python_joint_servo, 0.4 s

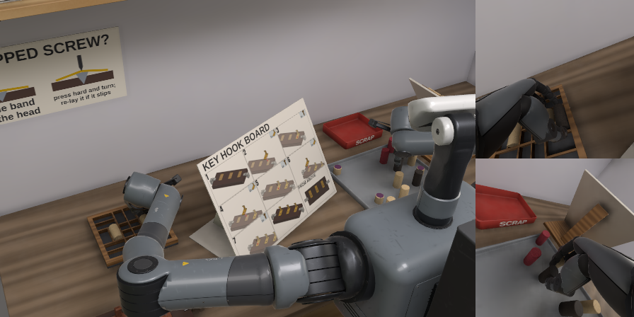R joints 41 87 -56 120 47 -87 112, 538 -406 812, -1 0 -100, 47 -88 0, 11, tips 17 28 124, 25 67 125, 6 44 75, -13 40 67. L joints 40 83 -53 104 67 -42 55, 628 355 799, 1 -27 -96, -98 -18 5, 31, tips 16 -13 124, 26 -76 125, 6 -45 64, -14 -43 56. Torso joints 520. Base. Camera -441 627 1793, 72 -35 -60, -43 -90 1
right.servo_j([0.717, 1.519, -0.978, 2.094, 0.827, -1.517, 1.948])
right.gripper.move(0.011)
right.move_thumb(0.017, 0.028, 0.124)
right.move_index(0.025, 0.067, 0.125)
right.move_middle(0.006, 0.044, 0.075)
right.move_ring(-0.013, 0.040, 0.067)
left.servo_j([0.699, 1.451, -0.919, 1.809, 1.169, -0.734, 0.966])
left.gripper.move(0.031)
left.move_thumb(0.016, -0.013, 0.124)
left.move_index(0.026, -0.076, 0.125)
left.move_middle(0.006, -0.045, 0.064)
left.move_ring(-0.014, -0.043, 0.056)
torso.move(0.520)
base.move(0.000, 0.000, 0.000)

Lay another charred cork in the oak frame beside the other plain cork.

right.servo_j([0.724, 1.527, -0.970, 2.100, 0.839, -1.524, 1.943])
right.gripper.move(0.000)
right.move_thumb(0.017, 0.034, 0.122)
right.move_index(0.025, 0.062, 0.123)
right.move_middle(0.006, 0.044, 0.073)
right.move_ring(-0.013, 0.040, 0.066)
left.servo_j([0.723, 1.480, -0.894, 1.832, 1.214, -0.772, 0.953])
left.gripper.move(0.040)
left.move_thumb(0.017, -0.007, 0.124)
left.move_index(0.027, -0.084, 0.125)
left.move_middle(0.006, -0.045, 0.067)
left.move_ring(-0.014, -0.042, 0.060)
